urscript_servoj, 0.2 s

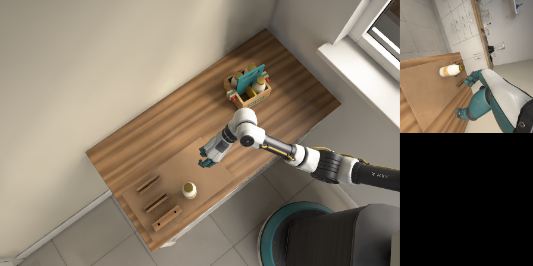R joints 42 10 71 41 -80 -82, 656 -229 1003, 45 -8 -89, 27 96 5, 64, tips 15 7 124, 24 86 126, 7 86 125, -10 40 66, -21 39 59. Torso joints 445. Base. Camera 598 70 2170, 9 -30 -95, -97 -22 -2
servoj([0.7406, 0.1759, 1.2386, 0.7232, -1.3920, -1.4386])
rq_move(84)
set_thumb([0.015, 0.007, 0.124])
set_index([0.024, 0.086, 0.126])
set_middle([0.007, 0.086, 0.125])
set_ring([-0.010, 0.040, 0.066])
set_little([-0.021, 0.039, 0.059])
set_torso([0.445])
set_base([0.000, 0.000, 0.0000])

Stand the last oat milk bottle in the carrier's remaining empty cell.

servoj([0.8096, 0.0440, 1.1128, 0.6081, -1.3448, -1.4797])
set_middle([0.006, 0.087, 0.125])
set_base([0.000, 0.000, -0.0002])
